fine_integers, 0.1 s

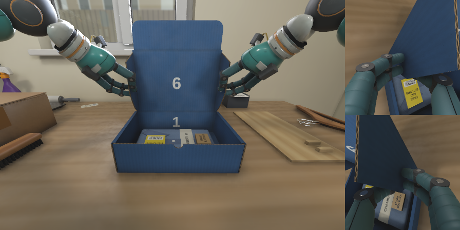R 598 -156 930, 62 41 -67, 25 -91 -33, 0, tips 0 -9 145, 12 6 145, -12 7 146. L 603 129 926, 61 -44 -66, -30 -90 33, 0, tips 0 11 145, 12 -5 144, -12 -5 145. Base. Head 0 22. Camera 196 0 1007, 93 0 -38, 0 -100 0
59771,-15561,92985,-25393,-1597,-9875,0,0,-895,14546,1152,584,14503,-1151,714,14552,60340,12875,92555,25201,-2218,9821,0,0,1070,14538,1151,-464,14432,-1152,-528,14504,0,0,0,-5,3855

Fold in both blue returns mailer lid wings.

57740,-14411,90193,-24110,-973,-10885,0,0,1905,12746,1151,-1316,13603,-1152,-1386,13451,58212,11827,90070,23888,-1441,10883,0,0,-1695,12843,1152,1562,13393,-1152,1573,13372,9,8,-1,-5,3855
